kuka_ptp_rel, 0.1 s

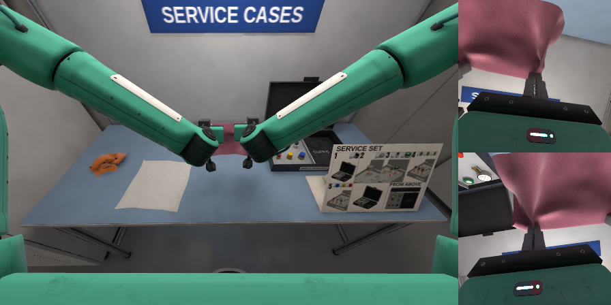R joints 127 17 -131 127 -145 75 -51, 600 -69 326, 92 1 -40, -1 100 -1, 2. L joints 127 17 -130 129 -144 78 -50, 588 74 326, 92 2 -40, -2 100 -1, 3. Torso joints 718. Base. Head 0 46. Camera 137 0 660, 69 0 -72, 0 -100 0

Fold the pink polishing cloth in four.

R: PTP_REL {A1 -0.66, A2 0.25, A3 0.40, A4 1.35, A5 1.42, A6 -0.14, A7 0.26}
R: GRIP(0.0)
L: PTP_REL {A1 -0.98, A2 0.03, A3 0.20, A4 1.14, A5 1.02, A6 -0.08, A7 0.37}
L: GRIP(0.0)
